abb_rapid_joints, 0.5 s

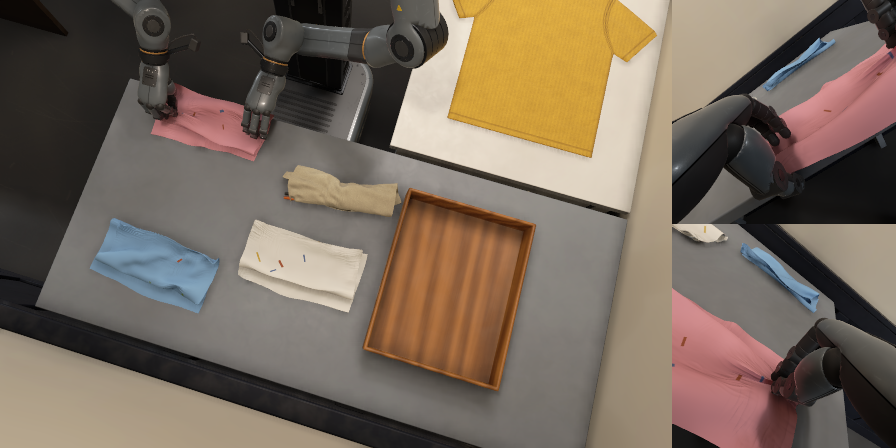R joints 33 65 -103 109 -28 -51 125, 393 -190 34, 9 6 -99, 100 0 9, 0, tips 17 37 124, 24 48 124, 6 50 124, -13 48 121. L joints 30 30 -109 92 -35 -80 129, 346 9 9, 33 -6 -94, -94 -1 -33, 50, tips 17 -13 124, 27 -80 125, 6 -80 125, -16 -80 121. Torso joints 819. Base. Camera 762 348 1165, -19 -6 -98, -30 95 0
T_ROB_R: MoveAbsJ [33.3,65.1,-102.5,109.4,-27.8,-51.1,125.1], vmax, fine, tool0;
T_ROB_R: g_MoveTo 0.0;
T_ROB_R: Set_thumb [16.8,37.4,124.2];
T_ROB_R: Set_index [23.6,48.4,124.2];
T_ROB_R: Set_middle [5.6,49.8,124.4];
T_ROB_R: Set_ring [-12.6,47.7,121.2];
T_ROB_L: MoveAbsJ [29.7,29.8,-109.4,92.3,-35.3,-79.6,129.1], vmax, fine, tool0;
T_ROB_L: g_MoveTo 50.1;
T_ROB_L: Set_thumb [16.9,-13.3,123.9];
T_ROB_L: Set_index [26.5,-79.7,124.8];
T_ROB_L: Set_middle [5.6,-80.0,124.6];
T_ROB_L: Set_ring [-15.5,-79.7,120.8];
Set_torso [819.4];
Set_base [0.0,0.0,0.0];

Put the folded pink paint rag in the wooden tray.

T_ROB_R: MoveAbsJ [33.8,65.0,-102.2,109.1,-27.0,-50.6,124.7], vmax, fine, tool0;
T_ROB_R: Set_thumb [20.7,66.5,111.6];
T_ROB_R: Set_index [22.7,33.3,117.5];
T_ROB_R: Set_middle [5.6,42.2,120.7];
T_ROB_R: Set_ring [-13.2,47.7,121.2];
T_ROB_L: MoveAbsJ [29.7,29.8,-109.4,92.1,-35.3,-79.4,129.1], vmax, fine, tool0;
T_ROB_L: g_MoveTo 48.3;
T_ROB_L: Set_thumb [16.9,-14.3,123.0];
T_ROB_L: Set_index [26.1,-79.9,124.8];
T_ROB_L: Set_middle [5.6,-79.8,124.6];
T_ROB_L: Set_ring [-15.1,-80.0,120.8];
